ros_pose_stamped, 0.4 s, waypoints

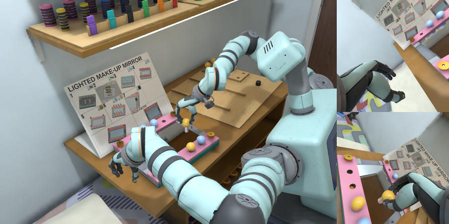R 476 111 142, 0 0 -100, 94 33 0, 23, tips 13 22 104, 18 56 105, 3 57 106. L 467 427 136, -1 0 -100, -100 -8 1, 42, tips 12 -12 104, 18 -66 105, 3 -67 105. Base. Camera -12 802 754, 53 -64 -56, -79 -61 -5
right_pose: {position: {x: 0.4756, y: 0.1108, z: 0.1423}, orientation: {x: 0.579, y: 0.815, z: -0.001, w: 0.002}}
right_gripper: {position: 0.0225}
right_thumb: {thumb_x: 0.0130, thumb_y: 0.0216, thumb_z: 0.1044}
right_index: {index_x: 0.0181, index_y: 0.0563, index_z: 0.1051}
right_middle: {middle_x: 0.0030, middle_y: 0.0573, middle_z: 0.1056}
left_pose: {position: {x: 0.4674, y: 0.4268, z: 0.1362}, orientation: {x: 0.735, y: -0.678, z: 0.000, w: 0.003}}
left_gripper: {position: 0.0422}
left_thumb: {thumb_x: 0.0124, thumb_y: -0.0119, thumb_z: 0.1045}
left_index: {index_x: 0.0177, index_y: -0.0664, index_z: 0.1053}
left_middle: {middle_x: 0.0032, middle_y: -0.0672, middle_z: 0.1049}
base: {forward: 0.0000, left: 0.0000, turn_left: 0.000}

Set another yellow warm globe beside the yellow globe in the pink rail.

right_pose: {position: {x: 0.4478, y: 0.1898, z: 0.1231}, orientation: {x: 0.539, y: 0.842, z: 0.000, w: -0.002}}
right_gripper: {position: 0.0075}
right_thumb: {thumb_x: 0.0139, thumb_y: 0.0347, thumb_z: 0.1013}
right_index: {index_x: 0.0173, index_y: 0.0490, index_z: 0.1028}
right_middle: {middle_x: 0.0033, middle_y: 0.0514, middle_z: 0.1037}
left_gripper: {position: 0.0416}
left_thumb: {thumb_x: 0.0122, thumb_y: -0.0128, thumb_z: 0.1046}
left_index: {index_x: 0.0176, index_y: -0.0664, index_z: 0.1053}
left_middle: {middle_x: 0.0032, middle_y: -0.0672, middle_z: 0.1050}
base: {forward: -0.0001, left: -0.0001, turn_left: 0.000}
